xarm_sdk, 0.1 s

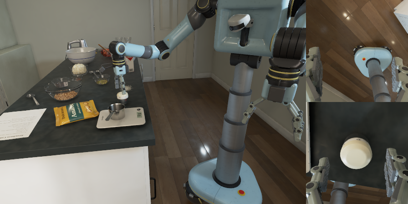R 471 -502 76, 1 0 -100, -50 -87 -1, 87. L 615 241 175, 0 0 -100, 0 -100 0, 104. Camera 1173 289 488, -70 -57 -42, -62 79 -3
right.set_servo_cartesian([470.9, -502.3, 76.4, -179.5, -0.3, -29.8])
right.set_gripper_position(715)
left.set_servo_cartesian([614.6, 240.9, 175.1, -180.0, 0.0, 0.0])
left.set_gripper_position(850)

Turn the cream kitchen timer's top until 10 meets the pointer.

right.set_servo_cartesian([470.3, -502.0, 55.1, -179.5, -0.5, -29.8])
left.set_servo_cartesian([614.4, 240.9, 175.2, -180.0, 0.0, 0.0])
